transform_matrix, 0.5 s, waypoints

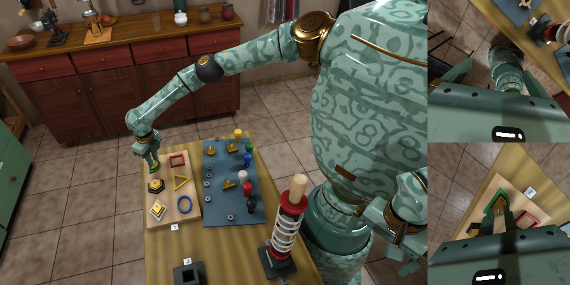R 481 -562 55, 0 0 -100, -92 -39 0, 22. L 282 157 220, 4 0 -100, 0 -100 0, 110. Base. Camera 687 140 810, -42 -58 -70, -78 63 -6
right matrix: 0.392 -0.920 -0.001 0.481 -0.920 -0.392 0.000 -0.562 -0.001 0.000 -1.000 0.055; gripper: 0.022
left matrix: 0.999 0.000 0.035 0.282 0.000 -1.000 0.000 0.157 0.035 0.000 -0.999 0.220; gripper: 0.110
base: 0.000 0.000 0.000

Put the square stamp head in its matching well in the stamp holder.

right matrix: 0.392 -0.920 -0.002 0.473 -0.920 -0.392 0.003 -0.560 -0.004 0.000 -1.000 0.094
left matrix: 0.999 0.000 0.040 0.282 0.000 -1.000 0.004 0.157 0.040 -0.004 -0.999 0.220
base: 0.000 -0.001 0.000
